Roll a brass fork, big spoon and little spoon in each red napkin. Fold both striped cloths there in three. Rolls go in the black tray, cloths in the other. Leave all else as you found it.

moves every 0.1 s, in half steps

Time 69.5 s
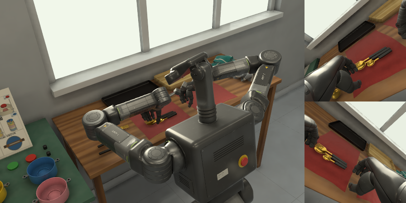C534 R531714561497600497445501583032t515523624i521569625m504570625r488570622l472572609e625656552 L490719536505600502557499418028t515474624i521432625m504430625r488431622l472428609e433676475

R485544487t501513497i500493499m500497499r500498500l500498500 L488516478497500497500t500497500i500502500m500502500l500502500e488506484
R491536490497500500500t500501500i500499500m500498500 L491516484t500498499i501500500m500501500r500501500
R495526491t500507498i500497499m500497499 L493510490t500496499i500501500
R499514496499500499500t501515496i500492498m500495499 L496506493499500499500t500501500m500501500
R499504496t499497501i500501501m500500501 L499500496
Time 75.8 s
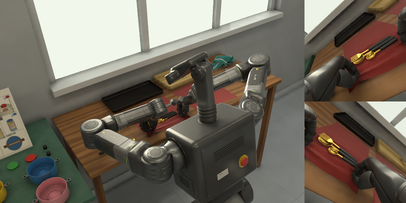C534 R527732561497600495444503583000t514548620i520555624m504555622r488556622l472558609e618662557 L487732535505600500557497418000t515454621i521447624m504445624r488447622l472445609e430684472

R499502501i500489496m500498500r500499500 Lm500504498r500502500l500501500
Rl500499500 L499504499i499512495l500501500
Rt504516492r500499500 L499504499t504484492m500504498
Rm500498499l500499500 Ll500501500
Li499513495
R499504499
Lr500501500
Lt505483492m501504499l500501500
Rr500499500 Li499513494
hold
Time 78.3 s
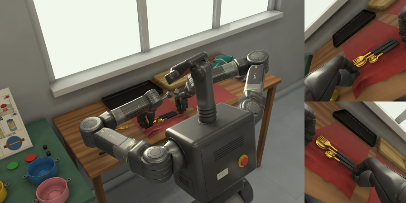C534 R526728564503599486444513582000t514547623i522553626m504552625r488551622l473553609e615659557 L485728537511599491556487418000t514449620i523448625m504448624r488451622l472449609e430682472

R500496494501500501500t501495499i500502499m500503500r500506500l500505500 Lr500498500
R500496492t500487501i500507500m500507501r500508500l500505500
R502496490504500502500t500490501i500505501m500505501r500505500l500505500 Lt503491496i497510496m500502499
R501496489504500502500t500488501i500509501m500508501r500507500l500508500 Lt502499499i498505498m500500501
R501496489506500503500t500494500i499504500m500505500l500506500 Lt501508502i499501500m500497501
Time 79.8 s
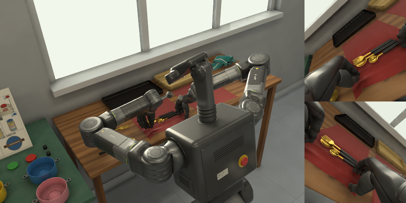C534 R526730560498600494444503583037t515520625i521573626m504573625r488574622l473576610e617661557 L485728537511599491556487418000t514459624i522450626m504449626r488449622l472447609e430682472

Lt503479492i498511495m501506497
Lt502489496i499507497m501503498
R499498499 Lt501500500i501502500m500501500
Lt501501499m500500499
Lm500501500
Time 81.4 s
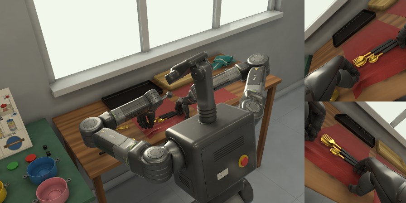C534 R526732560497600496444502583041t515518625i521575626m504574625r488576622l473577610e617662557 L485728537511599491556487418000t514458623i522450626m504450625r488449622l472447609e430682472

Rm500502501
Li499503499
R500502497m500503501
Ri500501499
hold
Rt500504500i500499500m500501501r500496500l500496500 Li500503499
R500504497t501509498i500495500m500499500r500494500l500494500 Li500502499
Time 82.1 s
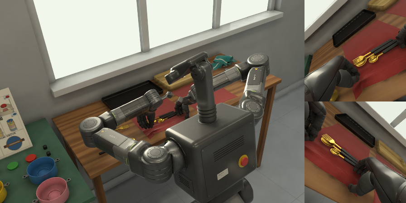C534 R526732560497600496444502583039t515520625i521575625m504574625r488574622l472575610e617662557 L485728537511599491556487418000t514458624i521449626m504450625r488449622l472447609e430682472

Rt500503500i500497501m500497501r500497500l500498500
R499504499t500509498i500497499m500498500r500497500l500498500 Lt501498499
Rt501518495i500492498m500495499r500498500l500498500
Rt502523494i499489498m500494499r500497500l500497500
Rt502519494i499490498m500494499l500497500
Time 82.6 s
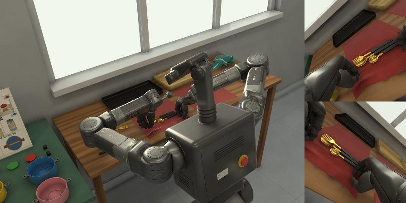C534 R526732560497600495444502583008t517542619i521563623m504568623r488569622l472571610e616663558 L485728537511599491556487418000t514458623i521449625m504450625r488449622l472447609e430682472

Rt499485504i500504502m500501502r500502500l500501500
R500502497t498483506i501506502m500504502r499500500l500500499
Rt498482505m500502502l500501500
R500504500t499496501m500502502r500497500l500498500
R499504501t500505499i500500501m500501501r500494500l500495500 L499498499
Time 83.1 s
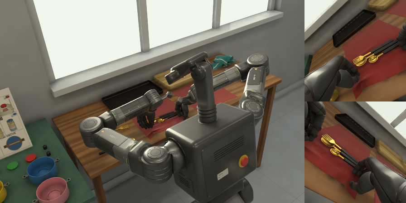C534 R526732560497600495444502583023t515528624i521565624m504566624r487567622l472570609e616662558 L485728537511599492556487418000t514458623i521449625m504450625r488449622l472447609e430682472

Rt501511498i500497500m500500501
Rt501514496i500495499m500499500r500497500
Rt502517494i500492497m500497499r500498500l500498500
R501504499t501514495i500492498m500497500l500498500
Rt502516493i499491497m500495499
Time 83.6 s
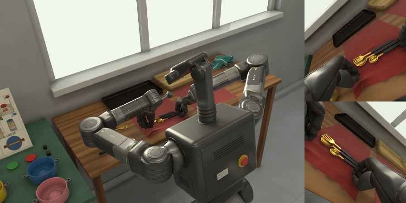C534 R526732560497600495444502583000t517546619i521558623m504563623r487562622l472565609e616663558 L485728537511599491556487418000t514458623i521449625m504450625r488449622l472447609e430682472

R499502499t498484506i500507503m500503503r500501500l500501500
R500498497500500500500t499487505i500505502m500504502r501500500l500499500
Rt500500501i500498500m500500501r500497500l500497500
Rt503522491i500489496m500496499r500496500l500496500
Rt503527487i499486495m500493498
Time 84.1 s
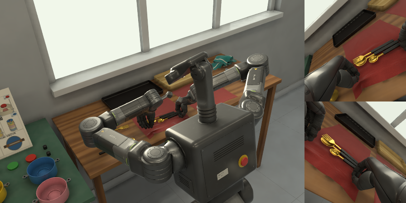C534 R526732561497600495443502582000t516548620i521556623m504560623r487559622l472561609e616663558 L485728537511599491556487418000t514458623i521449625m504450625r488449622l472447609e430682472

Ri500489496r500498500l501498500 Lt501497500i500503499
Rt499481505i500507502m500504503r500505500l501504500
Rt500480506i500508502r500505500l500505500
Ri500509502
Ri500507502m500505502 Lt501498499
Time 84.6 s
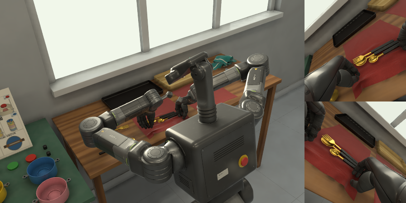C534 R526732560497600495444502582014t515532624i521563625m504560624r487563622l472565609e616663558 L485727537511599492556487418000t514458624i522449626m504450625r488449622l472447609e430681472

Ri500505502m499505502
hold
Rm499504501
Rm500504501
hold
Ri501504500
hold
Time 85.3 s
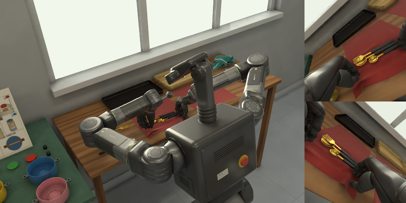C534 R526732560497600496443502582018t515530624i521564626m504564625r487563622l472566609e616662558 L485728537511599491556487418000t514458624i522449625m504450625r488449622l472447609e430682472

hold
Ri500502501m500502502
R500502497
Ri500501501
Ri500501500
Rt500503500i500496500m500498501r500496500l500497500 Lt501498499
R500500497t500505500i500493499m500495500r500495500l500495500 L500498497501500501500t501500500i499500500m500499500r500498500l500498500
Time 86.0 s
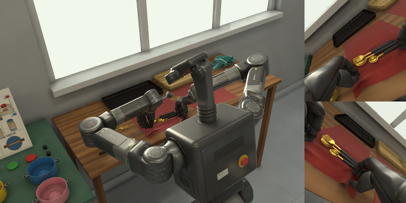C534 R526732561497600496444502582016t515532624i521563626m504562625r487562622l472564609e616662558 L485728537511599492556487418000t514458623i522449625m504450625r488449622l472447609e430682472

R500498497500500500500t501508498i500494498m500498499r500495500l500494500 L503498497t501503500i500497500m500496500r500496500l500496500
R503496497t502523491i499487495m500494497r500495500l501494500 L506496497503500503500t501509501i501490501m500490501r500491500l500494500
R503492497503500500500t503525489i499487495m500494497r500496500 L507496496504500504500t501504501i500496500m500495500r500496500
R503486497t501511495i500495498m500497499r500499500l500500501 L506496495505500506500t500507501i500492500m500493500r500493500l500493500
R500486497504500499500t500492503i500504501m500505502r500506500l500506500 L506498495505500506500t500502500i499498499m500498499r500497500l501496500
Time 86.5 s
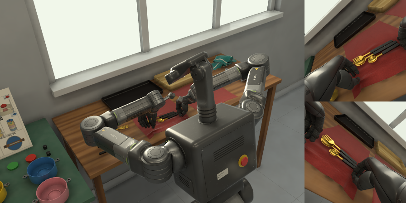C534 R526730561497600497444501583000t515547620i521556624m504555623r487556622l472559610e617662557 L486727537507600495556491418010t515466624i521441626m504441625r488441622l472439609e431681473

R501488499t500479505i500512502m500513503r501509499l500508500 L504498496505500506500t500507500i500492500m500492500r500492500l500492500
R503490497504500499500t500485504i500507502m500507502r500506500 L504500496505500506500t500502500i500498500m500498500r500498500l500498500
Rt499485502i500509501m500508501r500508500l500509500 L503500494505500506500t500506500i500494500m500494500r500494500l500494500
R504496496504500499500t500496501i500501500m500501500r500503500l500503500 L503502494505500506500t500502500i500498500m500498500r500498500l500498500
R504498496506500500500t500493500i500506500m500506500r500507500l500507500 L502502496505500506500t500507500i500493500m500493500r500493500l500493500
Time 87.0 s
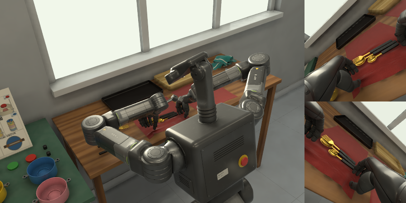C534 R527729561498600500444499583024t515527624i521566625m504567626r488567621l472569609e617662557 L487728537503600499556497417022t515471624i521435625m504435625r487434622l472432609e432681474

R504498496t500498500i500502500m500501500r500502500l500501500 L503502497505500506500t500502500i500498500m500498500r500498500l500498500
R504500496503500500500t500493500i500507500m500506500r500507500l500507500 L503502497505500506500t500507500i500494500m500494500r500494500l500494500
R504500496503500500500t500494500i500506500m500506500r500506500l500506500 L502502496504500504500t500502500i500498500m500498500r500498500l500498500
R502504496 L502504496504500504500t501505500i500496500m500496500r500496500l500496500
R500506497 L502506496
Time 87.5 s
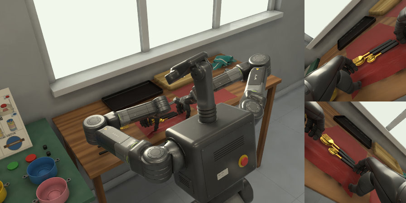C534 R528730560498600503444497583040t515519624i521574626m504575626r488575621l472577610e618662557 L487729537498600503556504417035t515478624i521428626m504428625r487428622l472426609e433681475

R500506497501500499500 L500508497
L500506497t500501500
R499500499 L499504499
L500500497
hold
R500498497
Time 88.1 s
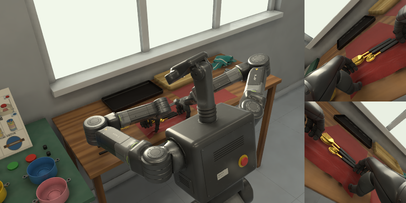C534 R528731560498600503444496582041t515519624i521575626m504575626r488575621l472577610e618663557 L487730537498600503556504417037t515479624i521427626m504427625r487427622l472425609e433682475

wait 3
R500500497 L499502499
R500504497 L499504499
R499506499 L499508499
R499506499 L500506497
R499508499 L500506497
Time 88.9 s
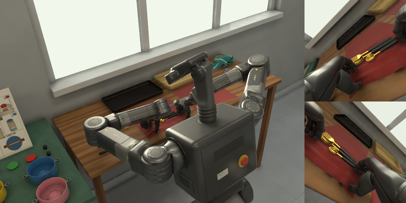C534 R528732560498600503444496583041t515518624i521575626m504575626r488575621l472577610e617663557 L487732537498600503556504417037t515479624i521427626m504427625r487427622l472425609e433683475

L499506499
R501506499 L499508499
R501504499
hold
L499506499
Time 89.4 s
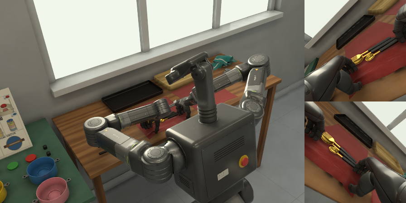C534 R528732560498600503444497583041t515519624i521575626m504575626r488575621l472577610e617663557 L487732537498600503556503417037t515479624i521427626m504427625r487427622l472425609e433684475

Rt501499501 L499504499
hold
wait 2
R500504497500500500500
L497504497500500500500
R500504497499500499500 L499504499499500499500
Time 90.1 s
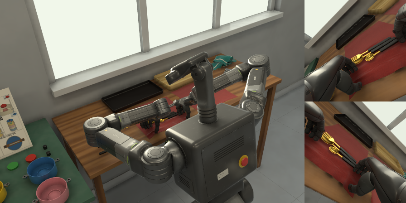C534 R528732560498600502444498583041t515519625i521575626m504575626r488575621l472577610e617663557 L487732537498600502556503417038t515480624i521427626m504427625r487427622l472425609e433684475

R500504497497500497500t502499500 L499504499497500497500
Rt502499500
R500502497499500499500 L499504496497500500500t501500501
R500502497499500499500
R499504499 L500504497t501500501
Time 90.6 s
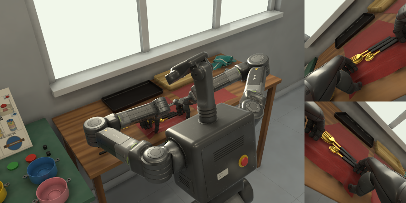C534 R528732560500600500444500583041t516518625i521575625m504575625r488575621l472577610e617663557 L487732537500600500556500417037t515479625i521427626m504427625r487427622l472425609e433684475

L500506497500500500500
hold
Ri500501500 Lt501500500
R500506497
Rt500500499
hold
Lt501501499
Rm500501500
Ri501502500
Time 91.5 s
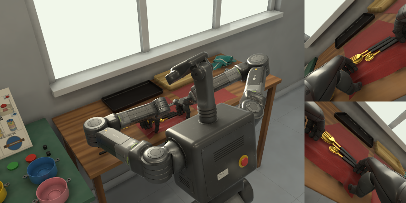C534 R528732560500600500444500583041t516518624i521574625m504575625r488575621l472577610e617663558 L487732537500600500556500417037t515480624i521427625m504427625r487427622l472425609e433684475

Rt499501501
R502504496500500500500
hold
R501506499 Lt500500501
Ri499500500 L500506497i499499500
Ri499499500
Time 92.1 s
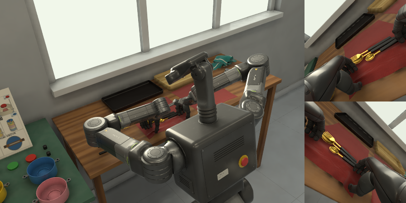C534 R528732560500600500444500583042t515519624i522576625m504575625r488575621l472577610e617663557 L487732537500600500556501417037t515480624i521427625m504427625r487427622l472425609e433684475

hold
R501504499
hold
hold
Rt500501500i500498500m500498500r500498500l500499500 Lt500499500i501500500r500502500l501502500
R501506499t500507499m500499500r500495500l500495500 Lt500493499i501503500m500502500r500506500l501505500
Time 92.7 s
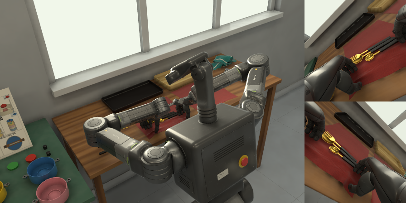C534 R528732560500600500444500583040t515519624i521574625m504575625r488575621l472577610e617663557 L487732537500600500556500417037t515479624i521427625m504427625r487428622l472426609e433684475

Rt501513497i500494499m500497499 Lt501486497i500507499m500503499
R501504499501500501500t501519496i500492499m500496499r500496500l500496500 Lt501482496i500509498m500505499
Ri500492499m500496499l500497500 Lt501486496i500509498m500505499r500502500l500503500
R502504496t500509498i500494499m500496500r500497500l500497500 L500504494t501492498r500503500l500503500
Rt500502500i500496500m500497500r500496500l500496500 L500504494t500499500i500502500r500503500l500504500
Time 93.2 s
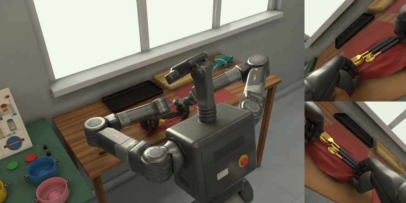C534 R528732561499600501444499583014t516538620i521566624m504569624r488569621l472570610e617663557 L487733537499600500556501417010t516461620i521437623m504434624r487434622l473432609e433684475

R502506496t499497502i500499501r500496500l500496500 Lt499504502i500499501r500503500
Rt499494503m500499501r500497500 L499506496t499506502m500500501r500503500l500503500
Rm500499501r500497500l500497500 Lt499506502i500498501
Rt500496501r500497500 Lt500505502i500498501
Rm500499500l500497500 L500508497t500504502l500501500
Lt500505501i500497501
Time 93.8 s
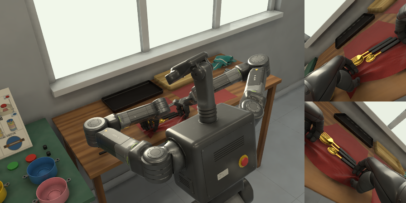C534 R528732561499600501444498583017t515534623i521565625m504567625r488563621l472566610e617663557 L487732537499600501556501417016t515466623i521436624m504434624r487438622l473435609e433684475

Rt500495501i500502500r500501500l500501500 Lt500506501m500499501r500499500l500499500
Rt500493502i500504501m500502501r500505500l500506500 Lt500508501i500496501m500498501r500495500l500495500
Rt500491502i500505501m500503501r500507500l500508500 L499506496t500508502r500494500l500494500
R502506496t500490502r500506500 Li500495501m500497501r500495500l500495500
Rt499489502i500505501m500503501 Lt500507502i500495501m500497501
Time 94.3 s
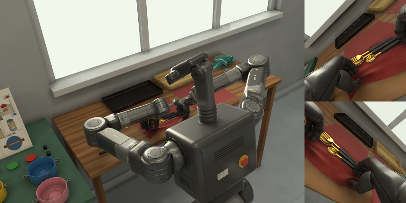C534 R528732561499600501444499583023t515530624i521568625m504569625r488570621l472572610e617663557 L487732537500600500556501417022t515470623i521434625m504433625r487432622l472430610e433684475

R502506496t499489502 Lt499508502i500496501m500497501
R502506496t499489501 Li500496501
R502506496t500491501i501501500m500500501r500499500l501499500 L502506496t499504501i500500501m500500501r500501500l500501500
Rt500492501i501500500m500499500 Lm500501500
Rt500500501i500497500m500497500r500497500l500497500 Lt500501500i500503500m500503500r500503500l500503500
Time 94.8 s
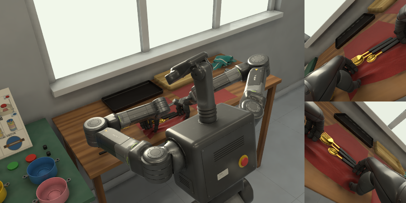C534 R528732561499600501444499583031t515524624i521570625m504569626r488569621l473571610e617663557 L487732537500600500556501417026t515473624i521432626m504432626r487432622l472430610e433684475

R502504496t500504499m500499499r500495500l500495500 Lt500496499i500503499m500502499r500506500l500506500
Rt501512498i499494499m500497499r500495500l500495500 Lt501489497i500506498m500503499
Rt502518495i500491497m500495498r500495500l500495500 Lt502483495i500509497m500504498
Li500507498m500503499
R502504496t501510497i500494498m500496499r500497500l500497500
